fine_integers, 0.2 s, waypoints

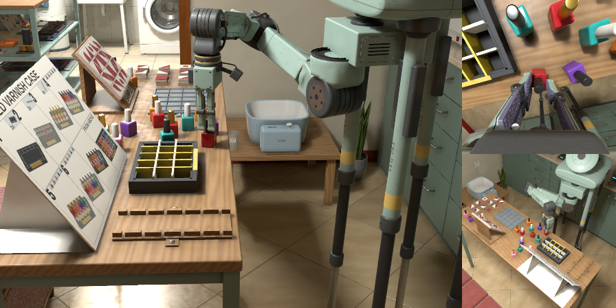R 543 -41 68, 0 0 -100, -44 -90 0, 27. Base. Camera 790 1277 562, -21 -89 -40, -97 22 1
54281,-4142,6783,-30592,7089,45,2681,0,0,0

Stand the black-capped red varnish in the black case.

54281,-4155,6802,-30597,7092,40,701,-54,-38,-1
